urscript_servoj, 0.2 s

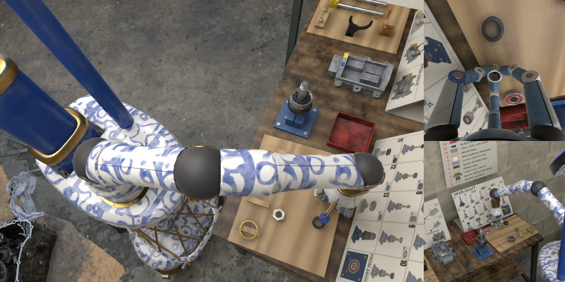R joints -12 56 28 67 -26 63 -102, 583 268 38, 0 0 -100, -81 59 0, 23, tips 0 -19 147, 17 10 146, -17 10 146. Torso joints 504. Base. Camera 511 -13 919, -32 27 -91, 83 55 -13
servoj([-0.2096, 0.9747, 0.4973, 1.1730, -0.4562, 1.1041, -1.7858])
rq_move(214)
set_thumb([0.000, -0.019, 0.147])
set_index([0.017, 0.010, 0.146])
set_middle([-0.017, 0.010, 0.146])
set_torso([0.504])
set_base([0.000, 0.000, 0.0000])

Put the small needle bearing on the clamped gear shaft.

servoj([-0.2081, 0.9601, 0.5019, 1.1679, -0.4508, 1.1229, -1.7890])
rq_move(241)
set_thumb([0.000, -0.006, 0.141])
set_index([0.000, 0.000, 0.138])
set_middle([-0.002, 0.001, 0.138])
